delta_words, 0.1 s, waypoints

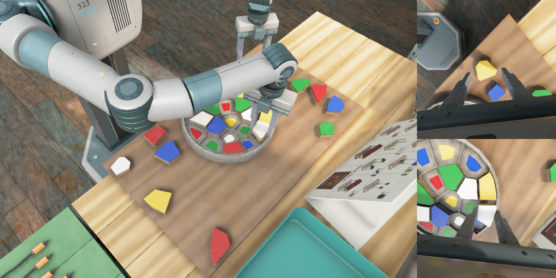R 159 787 543, 0 100 0, 88 0 -47, 43. L 151 805 850, 0 100 0, 99 0 16, 76. Base. Camera 879, 0 84 54, 100 0 0

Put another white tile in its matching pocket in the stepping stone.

R right 3 down 3 away 2 tipaway 0 close 10 L right 1 down 6 away 1 ccw 1 B500500500
